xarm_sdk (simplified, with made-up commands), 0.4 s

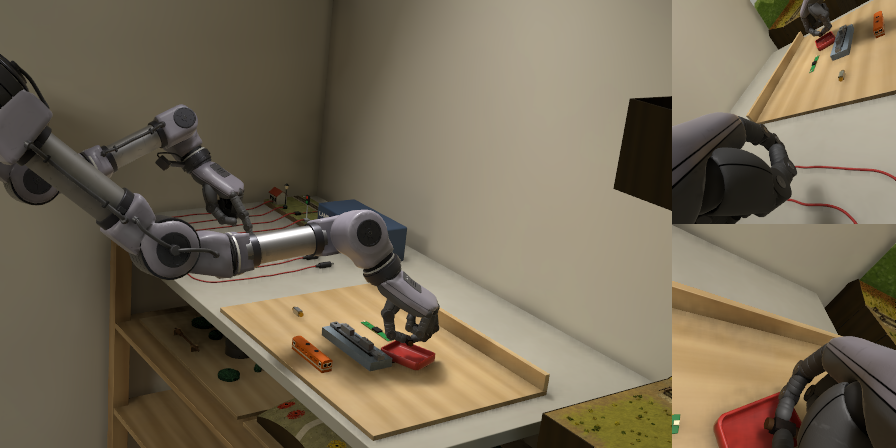R 651 -517 39, 0 0 -100, 74 -67 0, 0, tips 15 33 108, 21 53 110, 5 44 65, -12 42 58, -28 40 52. L 622 12 81, 4 -11 -99, -52 85 -12, 0, tips 33 -78 95, 26 -110 121, 5 -40 64, -11 -37 59, -27 -36 54. Base. Camera -501 -1605 769, 63 71 -32, 77 -64 9
right.set_servo_cartesian([651.0, -516.8, 38.8, -179.9, 0.0, 48.0])
right.set_gripper_position(4)
right.move_thumb(15.4, 33.2, 108.4)
right.move_index(21.4, 53.4, 109.9)
right.move_middle(5.0, 44.0, 64.7)
right.move_ring(-11.7, 42.0, 57.7)
right.move_little(-27.6, 39.8, 52.4)
left.set_servo_cartesian([622.4, 12.1, 80.5, -173.3, -1.4, -148.9])
left.set_gripper_position(0)
left.move_thumb(32.9, -78.3, 94.8)
left.move_index(26.5, -110.4, 121.5)
left.move_middle(5.0, -39.9, 64.3)
left.move_ring(-11.2, -37.3, 58.5)
left.move_little(-26.8, -35.8, 54.3)
base.move(0.0, 0.0, 0.0)

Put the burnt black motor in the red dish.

right.set_servo_cartesian([650.9, -517.9, 18.4, -179.9, 0.0, 48.1])
right.set_gripper_position(0)
right.move_thumb(15.4, 35.2, 107.4)
right.move_index(21.4, 50.4, 107.9)
right.move_middle(5.0, 44.6, 65.8)
right.move_ring(-11.7, 41.9, 57.8)
right.move_little(-27.6, 38.8, 53.4)
left.move_thumb(32.6, -78.2, 94.6)
left.move_index(26.3, -109.5, 121.1)
left.move_middle(5.0, -39.6, 64.9)
left.move_ring(-11.3, -37.1, 59.3)
left.move_little(-26.7, -35.9, 54.2)
